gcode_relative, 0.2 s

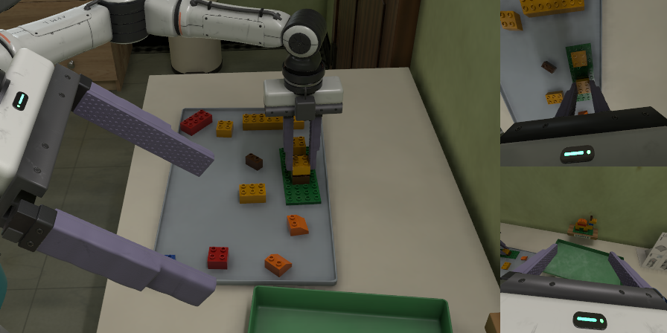R 458 -74 439, 77 14 -62, 17 -98 0, 128. L 519 468 54, 0 0 -100, 99 16 0, 30. Base. Camera 551 -408 774, -11 76 -64, 99 12 -3

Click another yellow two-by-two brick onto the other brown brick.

T2 G91 G1 X0.0 Y0.1 Z-2.4 A0.0 B0.0 C0.0 S21.4
